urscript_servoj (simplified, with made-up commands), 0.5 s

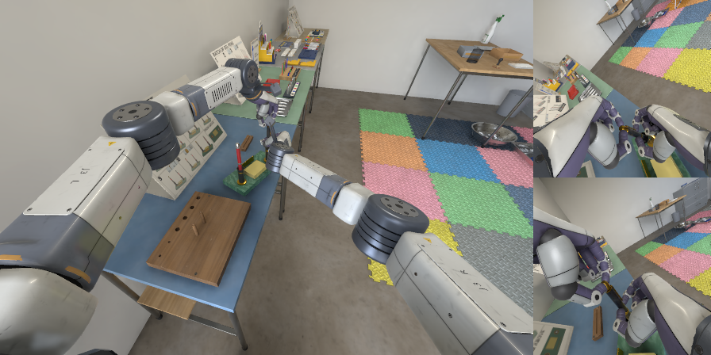R joints 70 -10 -82 39 2 -39 151, 799 154 897, 57 70 -44, 78 -63 0, 2, tips 18 34 106, 19 56 108, 7 45 62, -10 43 56, -22 41 51. L joints 91 15 -88 33 93 -57 -7, 797 152 955, -2 0 -100, -91 41 2, 0, tips 18 -35 106, 18 -57 108, 7 -44 67, -10 -40 60, -21 -40 54. Torso joints 634. Head 12 44. Camera 130 17 1350, 71 15 -69, 20 -98 0
right: servoj([1.2212, -0.1736, -1.4319, 0.6755, 0.0272, -0.6744, 2.6321])
right: rq_move(251)
right: set_thumb([0.018, 0.034, 0.106])
right: set_index([0.019, 0.056, 0.108])
right: set_middle([0.007, 0.045, 0.062])
right: set_ring([-0.010, 0.043, 0.056])
right: set_little([-0.022, 0.041, 0.051])
left: servoj([1.5892, 0.2535, -1.5362, 0.5800, 1.6236, -0.9902, -0.1213])
left: rq_move(254)
left: set_thumb([0.018, -0.035, 0.106])
left: set_index([0.018, -0.057, 0.108])
left: set_middle([0.007, -0.044, 0.067])
left: set_ring([-0.010, -0.040, 0.060])
left: set_little([-0.021, -0.040, 0.054])
set_torso([0.634])
set_head([0.2059, 0.7630])

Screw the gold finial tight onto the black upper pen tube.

right: servoj([1.2217, -0.1778, -1.4317, 0.6649, 0.0294, -0.6683, 2.6303])
right: rq_move(254)
right: set_thumb([0.020, 0.053, 0.095])
right: set_index([0.023, 0.038, 0.096])
right: set_little([-0.021, 0.040, 0.052])
left: servoj([1.5720, 0.2151, -1.4629, 0.4716, 1.6891, -1.0268, -0.3507])
left: rq_move(236)
left: set_thumb([0.018, -0.030, 0.107])
left: set_index([0.017, -0.063, 0.108])
left: set_middle([0.007, -0.044, 0.068])
left: set_ring([-0.010, -0.040, 0.061])
left: set_little([-0.021, -0.040, 0.055])
